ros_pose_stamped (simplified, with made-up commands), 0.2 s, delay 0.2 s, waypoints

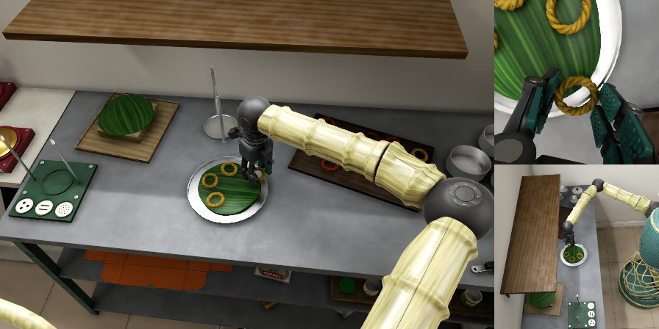R 784 -102 65, 1 0 -100, 73 -68 0, 49. Base. Camera 106 -189 958, 61 10 -78, 12 -99 -4
pose: {position: {x: 0.7844, y: -0.1018, z: 0.0647}, orientation: {x: 0.916, y: 0.401, z: 0.003, w: 0.001}}
gripper: {position: 0.0487}
base: {forward: 0.0000, left: 0.0000, turn_left: 0.000}

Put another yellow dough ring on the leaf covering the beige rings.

pose: {position: {x: 0.7805, y: -0.0740, z: 0.0645}, orientation: {x: 0.918, y: 0.397, z: 0.005, w: -0.001}}
gripper: {position: 0.0492}
base: {forward: 0.0000, left: 0.0000, turn_left: -0.001}
